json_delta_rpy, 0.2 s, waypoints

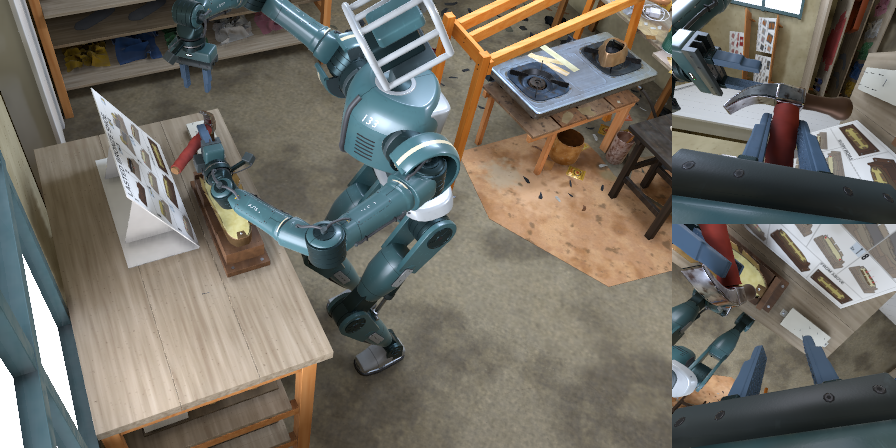R 461 -262 329, -1 3 -100, 77 -64 -2, 46. L 490 -145 265, -1 -100 4, 4 -4 -100, 31. Base. Camera 763 1140 1476, -30 -57 -77, -91 40 7

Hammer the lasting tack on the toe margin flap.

{"right": {"position": {"x": 0.2, "y": 41.7, "z": 9.0}, "rotation": {"roll": 0.1, "pitch": 0.3, "yaw": -2.7}}, "left": {"position": {"x": 0.0, "y": 0.3, "z": 0.7}, "rotation": {"roll": -0.2, "pitch": 0.1, "yaw": 0.0}, "grip": 0.01}, "base": {"forward": 0.0, "left": -0.1, "turn_left": 0.0}}
